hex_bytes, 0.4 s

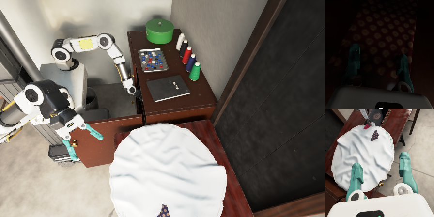R -191 492 227, 61 59 -54, -67 2 -74, 72. L 3 949 804, 82 56 6, 8 0 -100, 72. Camera 1514, 5 79 61, 100 -7 0

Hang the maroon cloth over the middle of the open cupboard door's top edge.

8008008008008008000007FC8028028137F9817239
